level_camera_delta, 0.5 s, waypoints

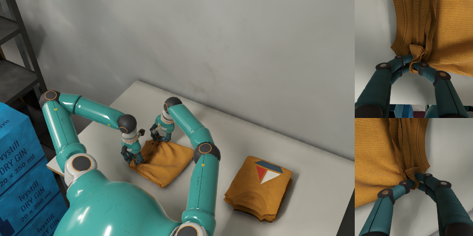R -142 1290 1206, -32 94 15, -75 -34 57, 0, tips 0 -6 145, 12 10 147, -12 13 146. L -241 1294 1081, -1 100 5, 80 4 -60, 1, tips 0 7 145, 12 -10 147, -12 -13 146. Camera 1327, -3 70 72, 100 5 0

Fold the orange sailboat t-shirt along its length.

R471494521510500513500t500527482i500474486m500479490 L470500522498500500499t500471481i500525487m500522489
